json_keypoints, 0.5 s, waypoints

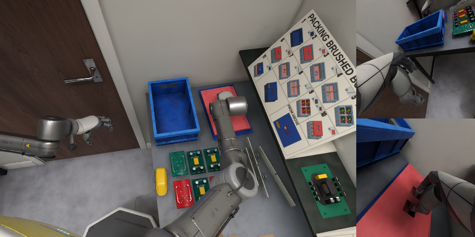R 793 -373 841, 10 -15 -98, 89 46 3, 11, tips 15 31 135, 17 68 136, 7 47 80, -11 44 72. L 478 122 900, -3 -5 -100, -88 47 0, 81, tips 11 -3 134, 25 -99 135, 7 -100 135, -12 -100 131. Base. Camera 187 -297 1766, 47 12 -88, 25 -97 0
{"right": {"points": [780.6, -355.8, 958.6, 779.6, -380.4, 840.2, 806.8, -366.3, 841.0], "thumb": [15.2, 30.8, 134.9], "index": [16.7, 68.4, 136.1], "middle": [6.6, 47.2, 80.4], "ring": [-11.0, 43.8, 71.6]}, "left": {"points": [481.1, 128.8, 1019.8, 433.2, 145.9, 900.0, 522.0, 98.7, 900.0], "thumb": [10.8, -2.8, 133.7], "index": [24.8, -99.3, 135.2], "middle": [6.8, -99.7, 135.0], "ring": [-11.7, -99.6, 131.4]}, "base": [0.0, 0.0, 0.000]}

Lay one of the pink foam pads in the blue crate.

{"right": {"points": [779.5, -353.3, 974.3, 783.2, -375.4, 856.0, 800.9, -366.2, 856.5], "thumb": [16.3, 46.3, 130.0], "index": [18.7, 53.2, 130.9], "middle": [6.7, 47.4, 74.1], "ring": [-11.0, 43.8, 65.9]}, "left": {"points": [481.3, 128.7, 1019.7, 433.2, 145.9, 899.9, 522.3, 98.4, 899.9], "thumb": [10.4, -1.9, 133.6], "index": [24.7, -99.1, 135.2], "middle": [6.7, -99.9, 135.0], "ring": [-11.7, -99.8, 131.4]}, "base": [-0.1, -0.1, 0.000]}
